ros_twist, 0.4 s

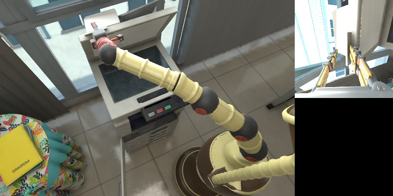R 834 508 967, 93 0 -36, -36 -1 -93, 41. Camera 80 583 1635, 41 -20 -89, -42 -91 1

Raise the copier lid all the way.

twist: {linear: {x: -0.027, y: 0.000, z: 0.010}, angular: {x: 0.00, y: 0.01, z: -0.01}}
gripper: {position: 0.040}
